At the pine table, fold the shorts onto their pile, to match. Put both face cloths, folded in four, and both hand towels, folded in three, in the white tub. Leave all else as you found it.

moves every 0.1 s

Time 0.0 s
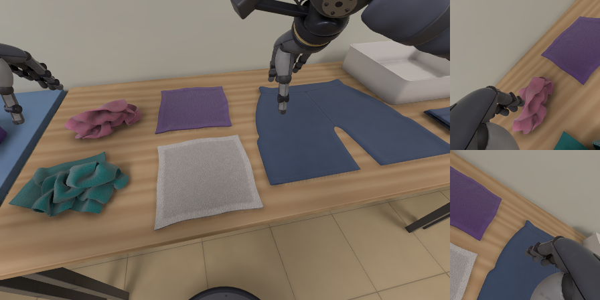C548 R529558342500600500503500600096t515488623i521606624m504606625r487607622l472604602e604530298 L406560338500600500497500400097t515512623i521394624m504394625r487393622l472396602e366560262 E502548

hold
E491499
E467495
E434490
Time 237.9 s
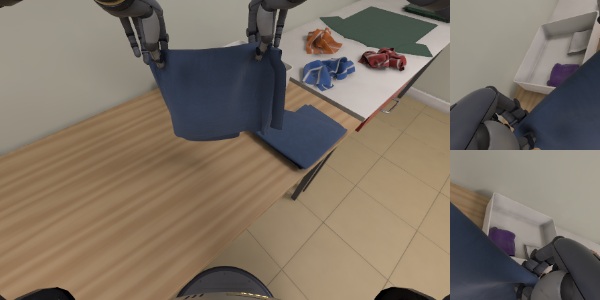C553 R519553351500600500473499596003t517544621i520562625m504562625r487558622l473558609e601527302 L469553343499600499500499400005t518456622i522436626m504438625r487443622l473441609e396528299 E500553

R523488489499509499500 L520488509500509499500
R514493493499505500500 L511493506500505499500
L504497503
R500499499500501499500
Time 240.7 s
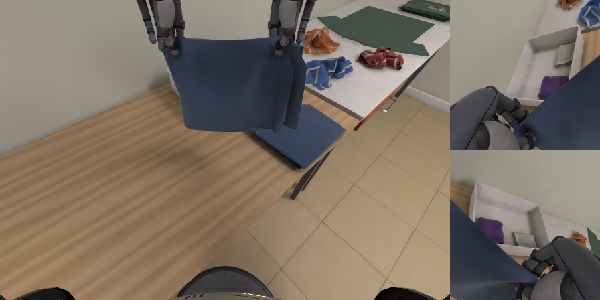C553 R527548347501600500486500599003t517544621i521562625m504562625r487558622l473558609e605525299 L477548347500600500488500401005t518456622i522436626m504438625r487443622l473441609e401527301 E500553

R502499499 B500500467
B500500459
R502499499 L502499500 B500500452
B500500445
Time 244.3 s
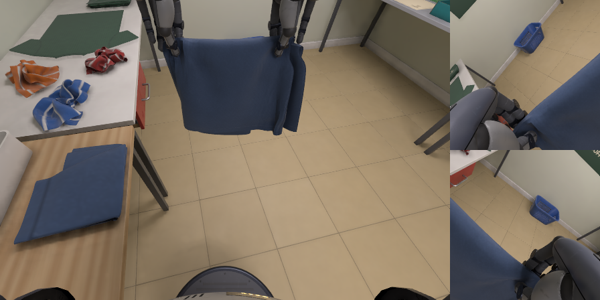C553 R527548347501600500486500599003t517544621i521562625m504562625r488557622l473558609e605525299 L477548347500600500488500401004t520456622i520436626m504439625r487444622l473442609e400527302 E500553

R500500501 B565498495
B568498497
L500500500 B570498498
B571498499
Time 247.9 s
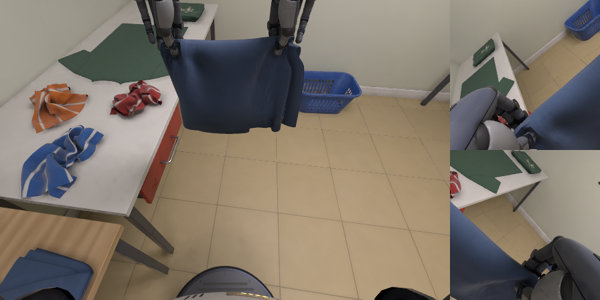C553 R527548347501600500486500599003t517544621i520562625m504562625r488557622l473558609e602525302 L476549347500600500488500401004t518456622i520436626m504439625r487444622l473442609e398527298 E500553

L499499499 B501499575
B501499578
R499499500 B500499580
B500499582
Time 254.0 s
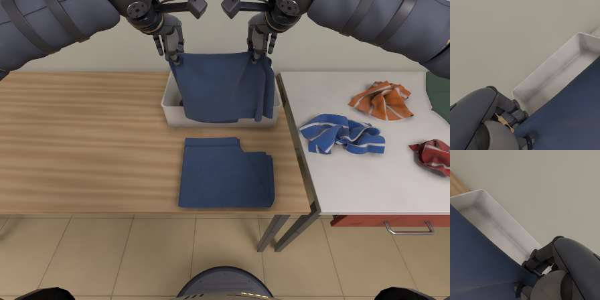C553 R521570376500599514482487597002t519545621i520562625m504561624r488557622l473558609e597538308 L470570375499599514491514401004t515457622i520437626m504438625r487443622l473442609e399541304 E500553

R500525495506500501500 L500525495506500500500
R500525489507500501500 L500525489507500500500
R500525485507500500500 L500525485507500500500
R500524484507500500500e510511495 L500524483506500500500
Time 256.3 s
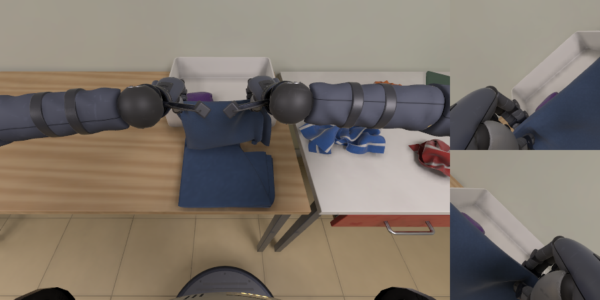C553 R521595359499593537482464592002t519545621i520562625m504561624r488557622l473558609e606553303 L471595358498593537491536407004t515456622i520437626m504438625r487443622l473442609e390556298 E500553

R500511476504500500500 L500511476504500500500
R500513475504500500500 L500514475504500500500
R500514476504500500500e502510498 L500515476504500500500
R501516477504500500500e502510498 L501516477504500500500
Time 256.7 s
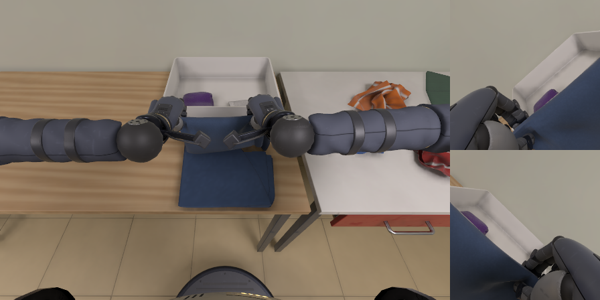C553 R521601349499591542482458589002t519545621i520562626m504561624r488557622l473558609e607558302 L471601347499591542491542410004t515456622i520437626m504438625r487443622l473442609e388561296 E500553

R501517478504500500500 L501517478504500501500
R501519478504500500500 L501518478504500501500
R501519479504500500500 L501519479504500500500e501515498
R501519479504500500500 L501520479504500500500e503515499
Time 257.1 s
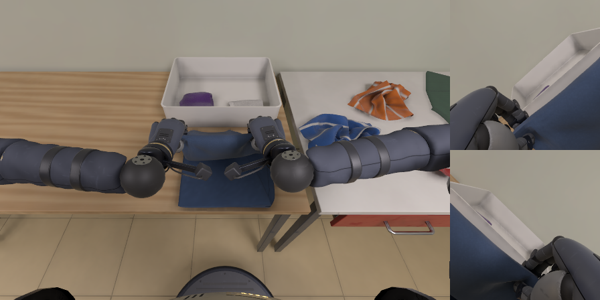C553 R522609340499588548482453586002t519545621i520562626m504561624r488557622l473558609e607565301 L471609338498588548491548413004t515456622i520437626m504438625r487443622l473442609e389568295 E500553

R501519479504500500500 L500519479504500500500e504516498
R501519479503500500500 L500519480503500500500
R500519479503500500500 L501519480503500500500
R500519479504500500500 L501520480503500500500
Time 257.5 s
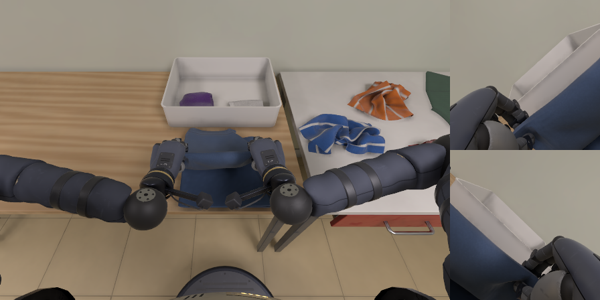C553 R522618331499585552483448584002t519545621i520562626m504561624r488557622l473558609e606574300 L471618330498585553491552415004t515456622i520437626m504438625r487443622l473442609e390575294 E500553

R500519479504500500500e493519498 L500520480504500500500
R501519479503501500500e493518498 L500519480504500500500
R501519479503501500500 L500518480503500500500
R501519479504500500500e496526490 L501518479504500500500
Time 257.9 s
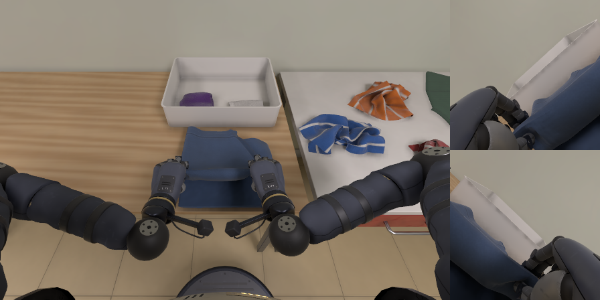C553 R522626322499582557483444581002t519545621i520563626m504561624r488557622l473558609e603582299 L472626321498582557490557418004t515456622i520437626m504438625r487443622l473442609e392584292 E500553

R501518479504500500500e499529485 L501518479504500500500e503526486
R501513482503500500500e500524485 L501514483503500501500e500523484
R500508487503500500500e500516489 L500509488502500501500e499515487
R500505494e500508495 L500504493502500500500
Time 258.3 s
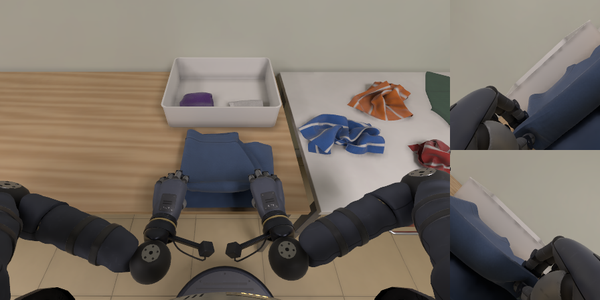C553 R522631316499579561483440578002t519545621i520563626m504561624r488557622l473558609e603593293 L472631315498580560490560421004t515456622i520437626m504438625r487443622l473442609e393593287 E500553

R500502498e500503498 Li500520493
hold
hold
Ll500501500
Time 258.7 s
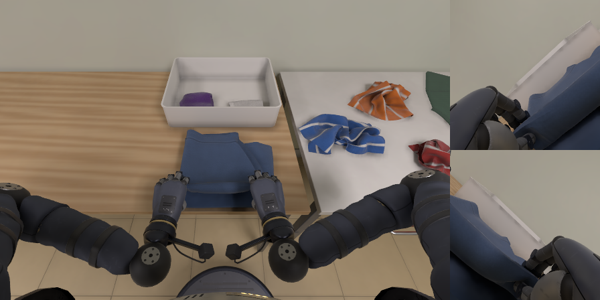C553 R522631316499579561483440578002t519545621i520563626m504561624r488557622l473558609e603593292 L472631315498579561490561421004t516457622i522438626m504438625r487443622l473442609e393594286 E500553

Lt503477489
R499501498 L499502498
R498504495e499510493 L498504495500501500500e495505491
R497507491501501500500e499518487 L496507492501501500500e492508483
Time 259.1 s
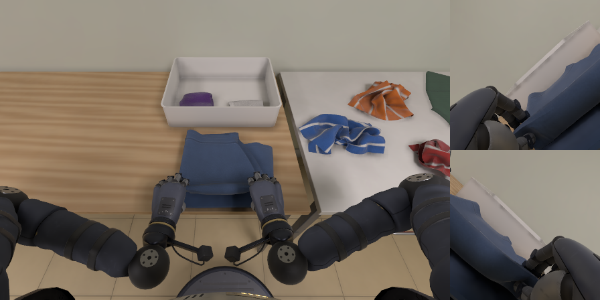C553 R522632314499579561483440578002t519545621i520563626m504561624r488557622l473558609e602595291 L471632313498579561489561421004t516456622i522437626m504438625r487443622l473443609e392595284 E500553

R497508489502501500500e499520484 L495508490t503477488e491510480
R497507490e499517486 L496508491501501499500e492508483
R498506493e500512489 L497506494e494506487
R499504496t499513494i500487495m500496498r500502500l500503500 L499503497t502485493i498515495m500506498r500499500l499497500
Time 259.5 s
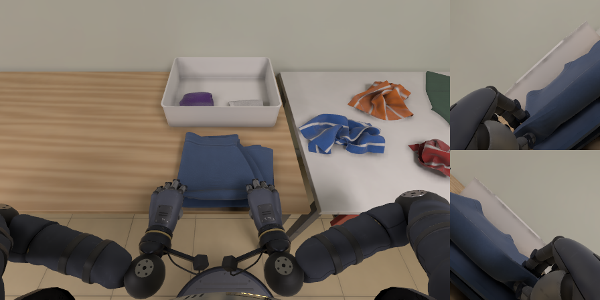C553 R521635311499578562484438577003t519545621i520563626m504561624r488557622l473558609e602602285 L470635310500578562489562422004t516456622i522437626m504438625r487443622l473443609e389598277 E500553

Rt497495500i500497498m500502500r500508500l500507500 Lt500503499i498503497m500499499r500492500l499491500
Rt496482503i501505500m500507501r500511499l499510500 Lt499517502i499495499m500494500r501493499l500490500
Rt497480503i501507500m500508501r500510500l501508500 L499500499t499519502i500493499m500493500r500492499l501491500
Rt498482502i500508501r500506500l500507500 Lt499517501i500493500r500493500l501493500
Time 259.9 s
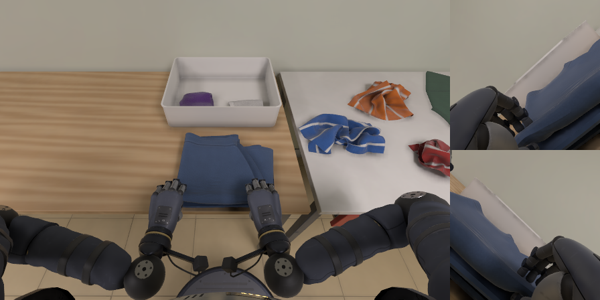C553 R521635311499578562484438577022t515530624i521567625m504567625r488567622l472568609e602602285 L470635310500578562489562422023t515470624i521433625m504433625r488436621l472433609e389598277 E500553

Rt499493500i500503500m500502500 Lt500508501i500497500
Rt500496500 Lt500506501r500497500
Lt500505501
Rt500497501 Lt500505501i500501500
Lt500505501
Lt500506501
hold
R500500499 L500501499t500506501
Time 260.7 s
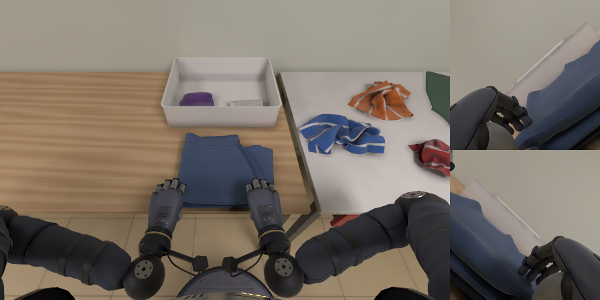C553 R521635311499578562484438577030t515525624i521570625m504570625r488570622l472572609e602602285 L470635310500578562489562422030t515475624i521431625m504430625r488430621l473428609e389598277 E500553

R501500493499501500500e502506492 L500501493499500501500
R501499486496501500500t500496501i500501500m500501500r500501500l500501500e504511484 L499500486496500501500t500507501i500499500r500499500l500499500
R502494484494500500500 L498495483493500501500t500508501
R502493490495500500500t500499500 L498493489494500500500t500499500
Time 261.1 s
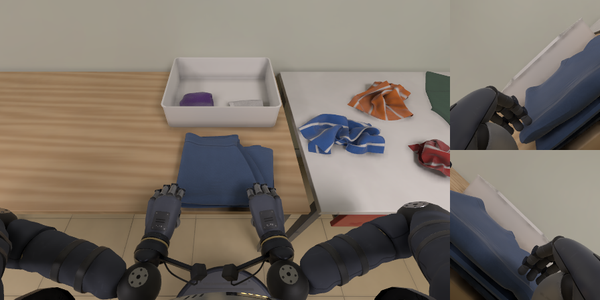C553 R521634305499582557484443581035t515521625i521570625m504570625r488570622l472572609e603605281 L469634305499582557489556418037t515481625i521430625m504430625r487429622l473428609e389599276 E500553

Rt500502499 L499497496
Lt500496499
hold
hold
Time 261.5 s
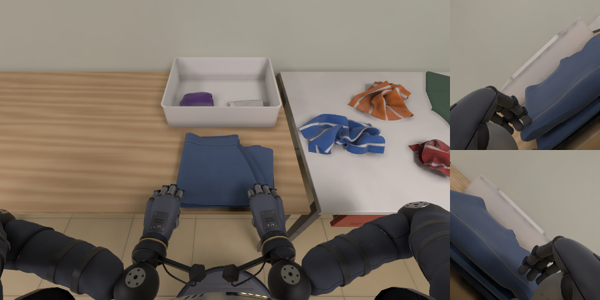C553 R522634305500583556485444582033t515523624i521570625m504570625r488571622l472572609e603605281 L469634304499583556489555418033t515477624i521430625m504430625r487429622l473428609e388599275 E500553

hold
R500496500e501496500 L500496500e499496500
R500490500e501489500 L500489500e499489500
R500482500e501481500 L500482500e499481500
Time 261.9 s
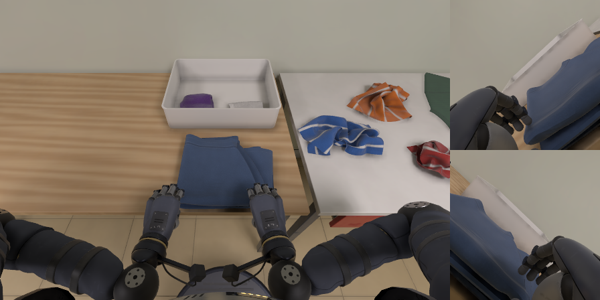C553 R522634305500583556485444582033t515523624i521570625m504570625r488571622l472572609e603605280 L469633304499583556489555418033t515477624i521430625m504430625r487429622l473428609e388598275 E500553

R500476500e501477500 L500476500e499477500
R500500500e500496498 L500500500e500496499
Re500511500 Le500511500
hold
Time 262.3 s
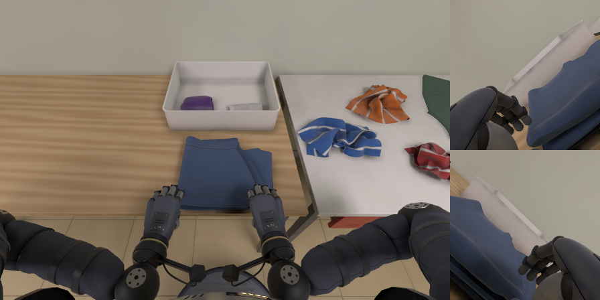C553 R522634305500583556485444582033t515523624i521571625m504570625r488571622l472572609e603605280 L469634304499583556489555418033t515477624i521430625m504430625r487429622l473428609e388598275 E500553

hold
R500499499 L500499499
Rt500499500i500501500m500501500r500502500l500502500 Lt500501500i500498500m500498500r500498500l500498500
R500499505t500493500i500507500m500507500r500507500l500507500 L500499505t500507500i500493500m500492500r500493500l500492500
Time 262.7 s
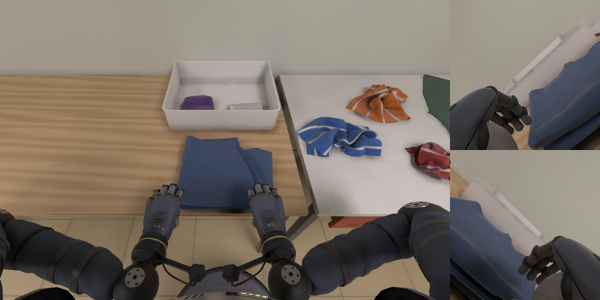C553 R521633305500583556485444582034t515522624i521571625m504571625r488572622l472574609e603605281 L469633304499583556489555418034t515478624i521429625m504429625r487428622l473426609e388599275 E500553

R499497514t500497500i500503500m500504500r500504500l500503500e505499496 L500497514t500502500i500496500m500496500r500497500l500497500
R500494522m500501500r500501500l500501500e507496497 L500494523t500501500i500499500l500499500
R502491528499500500500i500499500m500499500l500500499 L499491529i500501500r500501500l500499500
R504488532498499500500i500499500m500499500l500499500 L497488532499500500500t500497500i500501500r500501500l500501500
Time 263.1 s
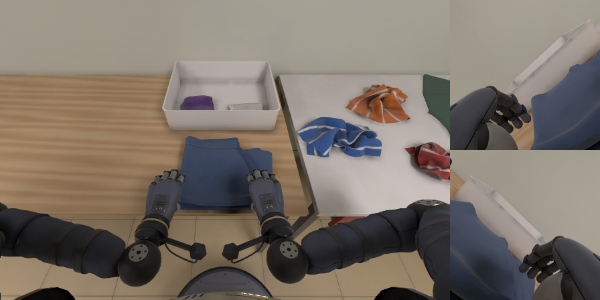C553 R522631314500583556485445582040t515520624i521574625m504574625r488575622l472576609e606603281 L469631313499583556489555418040t515480624i521426625m504425625r487425622l473423610e387594278 E500553

R507486532497500500500t500499500i500501500m500501500r500501500l500501500 L494486533497500500500t500501500i500499500m500499500r500499500l500499500e491477509
R510484531496500500500t500498500i500502500m500502500r500502500l500502500 L492485532496500500500t500503500i500498500r500498500e490474509
R513482530495500500500t500499500i500501500m500501500r500501500l500501500 L491483531495500500500t500503500i500499500r500499500e489472507
R516481528494500500500t500497500i500503500m500503500r500503500l500503500 L490481529494501500500t500504500i500497500m500497500r500497500l500497500
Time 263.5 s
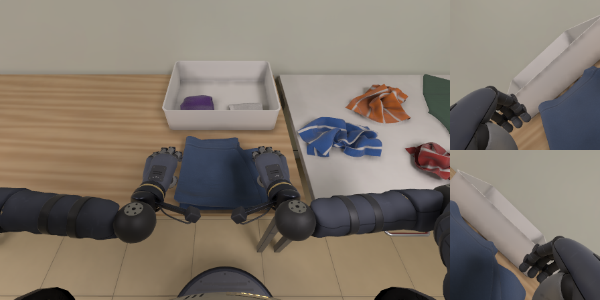C553 R526625327500586551484450585042t515518624i521575625m504576625r488576622l472578609e611593284 L466625327499586551489550414043t515482624i521425625m504425625r487424622l473422610e383584281 E500553

R518480526493501500500t500499500i500501500m500501500r500501500l500501500 L488480527493501500500t500501500i500499500m500499500r500499500l500499500
R518479523492501500500t500496500i500504500m500504500r500504500l500504500 L486479524492500500500t500503500i500496500m500497500r500496500l500497500
R518479521491500500500t500499500i500501500m500501500r500501500l500501500e515469501 L486478521491500500500t500501500i500499500m500499500r500499500l500499500
R519478520490500500500t500496500i500504500m500503500r500504500l500504500e514468500 L486478519490500500500t500504500i500496500m500496500r500496500l500496500
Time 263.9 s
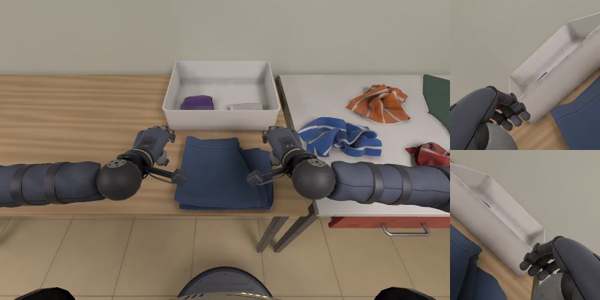C553 R535615338500592538485462591048t515516624i521578625m504579626r488579622l472581609e618581285 L459615338499592538488538408048t515484624i521422625m504422625r487421622l473419610e378572281 E500553

R520477519490500500500t500499500i500501500m501500500r500501500l501500500e514470497 L486477518490500500500t500501500i500499500m500499500r500499500l500499500
R521476517489500500500t500496500i500504500m500504500r500504500l500503500 L485476517489500500500t500504500i500496500m500496500r500496500l500496500
R523475516489500500500t500499500i499500500m500501500r500500499l500501500 L485476515489500500500t500501500i500499500m501500500r500499500l500500499
R524475514489500500500t500496500i500503500m500504500r500504500l500504500 L484475514489500500500t500504500i500497500m500497500r500496500l500497500
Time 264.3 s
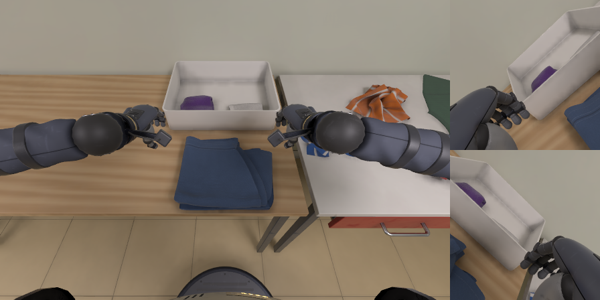C553 R543606344500597525485475596054t515513624i521581625m504581626r488582622l472583609e624568283 L454606344499597525488525404054t515487624i521419625m504419625r487418622l472416609e375562280 E500553

R524474512489500500500t500499500i500501500m500501500r500501500l500501500 L484474512489500500500t500501500i500500501m500499500r500499500l500499500
R521477509491500500500t500497500i500503500m500503500r500503500l500503500 L486477509490500500500t500503500i500497500m500497500r500497500l500497500
R516482505493500500500 L489483506493500499500
R509490502496500500500l500501500 L493490503496500499500
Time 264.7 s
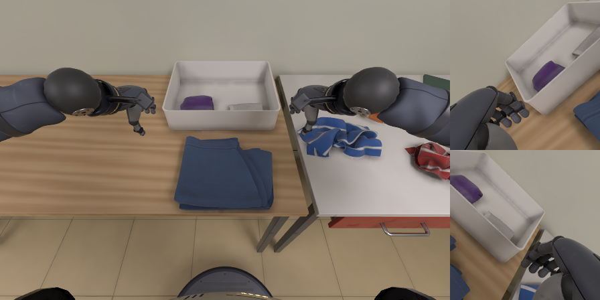C553 R552596348500599512485489598059t514510624i521583625m504584625r488584621l472587609e627561280 L448596348500599511488511401059t515490624i521416625m504416625r487415622l472414609e374556279 E500553

R503496501 L497496500
hold
L501500500
hold
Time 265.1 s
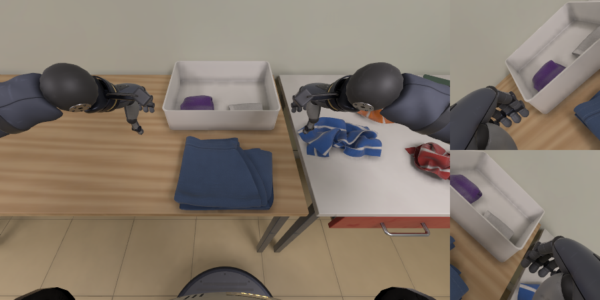C553 R553595348500599511485490598060t514510624i521584625m504584625r488585621l472587609e627561280 L447595348500599510488510401060t515490624i521416625m504416625r487415622l472413609e374555278 E500553

hold
hold
R500501500
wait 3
B500500502
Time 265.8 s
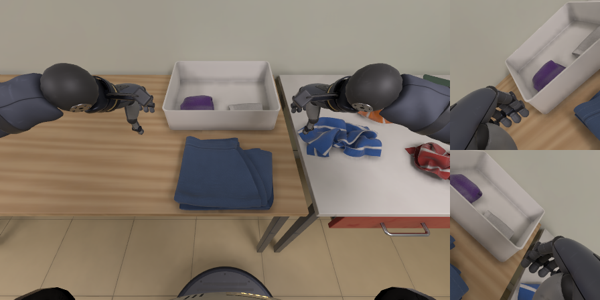C553 R553596348500599510485490598060t514510624i521584625m504584625r488585621l472587609e627561280 L447595348500599510488510401060t515490624i521416625m504416625r487415622l472413609e374555278 E500553

B500500507
B500500514
B500500521
L498500500 B500500527
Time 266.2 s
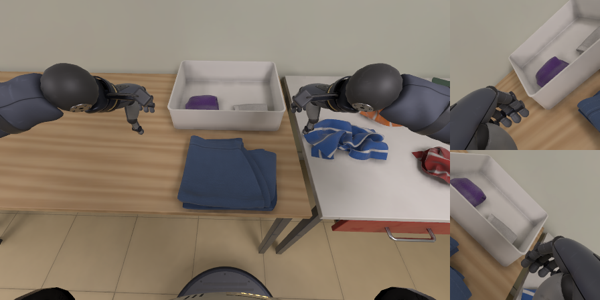C553 R553596348500599511485490598060t514510624i521584625m504584625r488585621l472587609e626561281 L447595348500599510488510401060t515490624i521416625m504416625r487415622l472413609e373555277 E500553

R499500500 B500500533
L499500499500499500500 B500500540
R499500500 B500500546
B500500551
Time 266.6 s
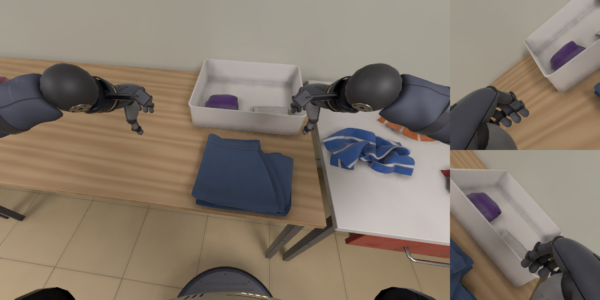C553 R552596348500599510485490598060t514510624i521584625m504584625r488585621l472587609e627561280 L447595348500599510489510401060t515490624i521416625m504416625r487415622l472413609e373555278 E500553

B500500556
B500500562
B500500566
B500500570
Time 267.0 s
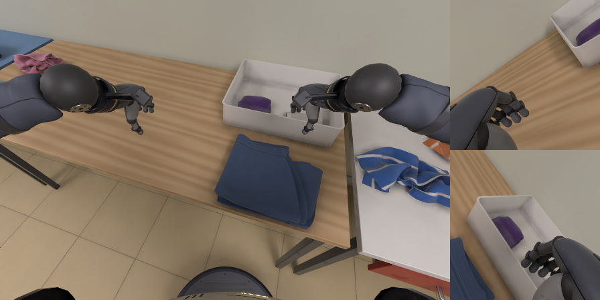C553 R552596348500599510485490598060t514510624i521584625m504584625r488585621l472587609e627561280 L447595348500599510489510401060t515490624i521415625m504416625r487415622l472413609e373555278 E500553

R499500500 L499499500 B500500573
B500500577
L499500499 B500500580
B500500582
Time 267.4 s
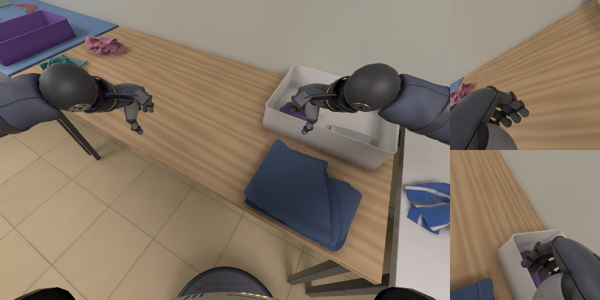C553 R552596348500599510485490598060t514510624i521584625m504584625r488585621l472587609e627561281 L447595348500599510489510401060t515490624i521415625m504416625r487415622l472413609e373555278 E500553

B500500583
B500500584
B500500585
B500500586
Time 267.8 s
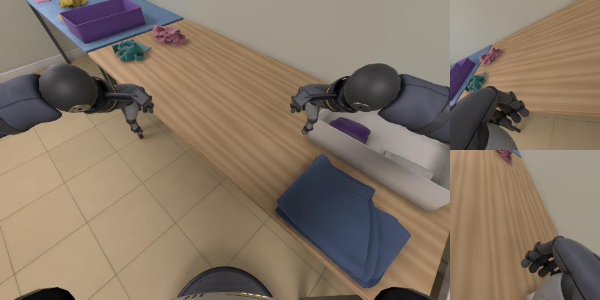C553 R552596348500599510485490598060t514510624i521584625m504584625r488585621l472587609e627561281 L447595348500599510489510401060t515490624i521415625m504416625r487415622l472413609e373555278 E500553

B500500585
B500500584
B500500582
B500500580
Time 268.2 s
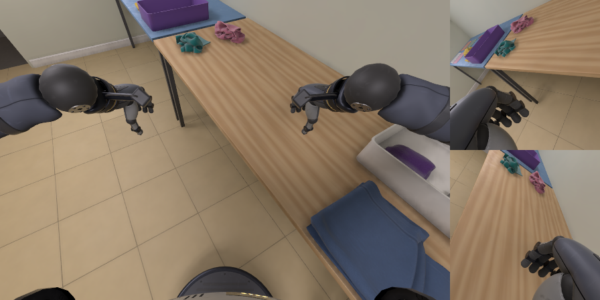C553 R552596348500599510485490598060t514510624i521584625m504584625r488585621l472587609e627561281 L447596348500599510489510401060t515490624i521415625m504416625r487415622l472413609e373555278 E500553

B500500577
B500500573
B500500570
B500500566
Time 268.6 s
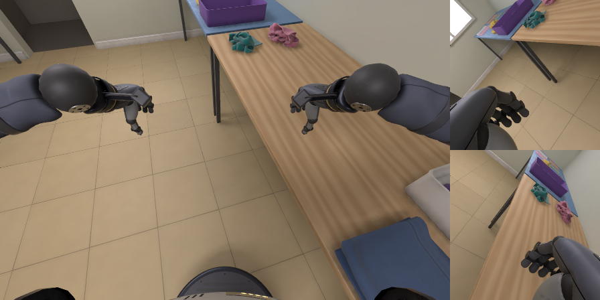C553 R552596348500599510485490598060t514510624i521584625m504584625r488585621l472587609e627561281 L447596348500599510489510401060t515490624i521415625m504416625r487415622l472413609e373555278 E500553

L501499500 B500500561
B500500556
B500500551
R501500499 B500500546
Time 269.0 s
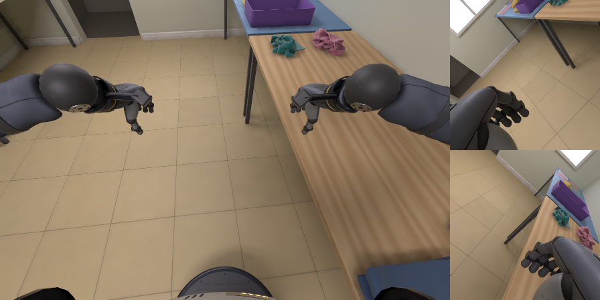C553 R552596348500599510485490598060t514510624i521584625m504584625r488585621l472587609e626561283 L447595348500599510489510401060t515490624i521415625m504416625r487415622l472413609e372555276 E500553

B500500539
L501500500 B500500533
B500500527
R501500500 B500500521
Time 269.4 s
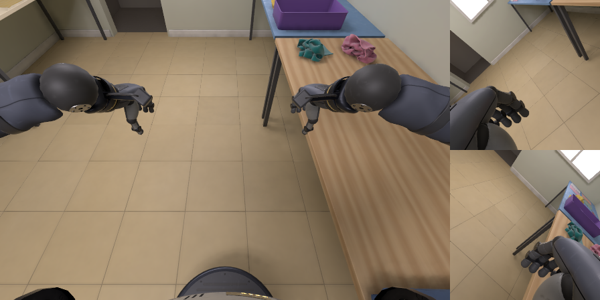C553 R552596348500599510485490598060t514510624i521584625m504584625r488585621l472587609e627561281 L447595348500599510489510401060t515490624i521415625m504416625r487415622l472413609e374555278 E500553

B500500514
R501499499 L501500500
B502500501
R501500500 B506500500
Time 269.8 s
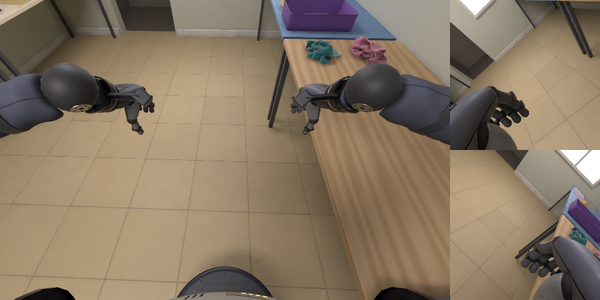C553 R553596348500599511485490598060t514510624i521584625m504584625r488585621l472587609e627561280 L447595348500599510489510401060t515490624i521415625m504416625r487415622l472413609e374555279 E500553

B511500500
R500501502499500500500 B516500500
B521500500
B526500500
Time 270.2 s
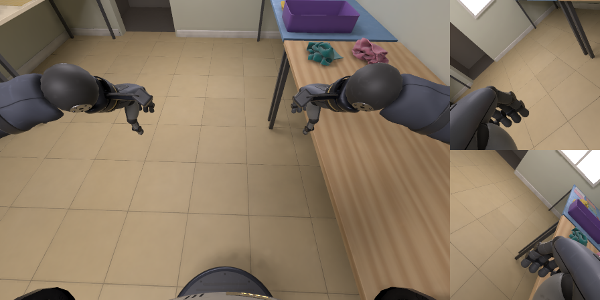C553 R553596348500599510485490598060t514510624i521584625m504584625r488585621l472587609e627561281 L447595348500599510489510401060t515490624i521415625m504416625r487415622l472413609e374555279 E500553

B532500500
B537500500
B541500500
B545500500
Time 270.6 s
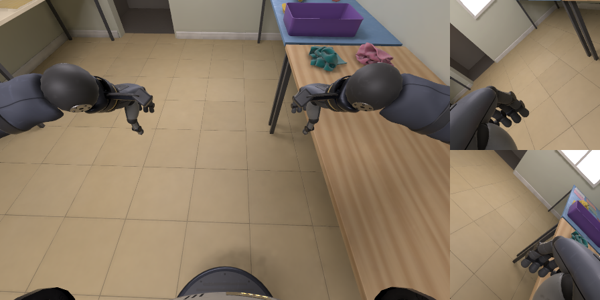C553 R553596348500599510485490598060t514510624i521584625m504584625r488585621l472587609e627561283 L447595348500599510489510401060t515490624i521416625m504416625r487415622l472413609e374555281 E500553

B550500500
B554500500
B557500500
B560500500
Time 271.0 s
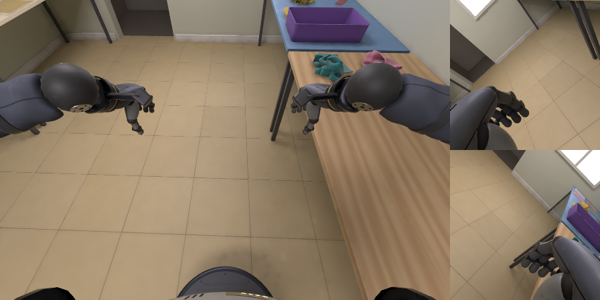C553 R553596348500599510485490598060t514510624i521584625m504584625r488585621l472587609e627561281 L447595348500599510489510401060t515490624i521416625m504416625r487415622l472413609e374555279 E500553

B563500500
B566500500
B569500500
B571500500
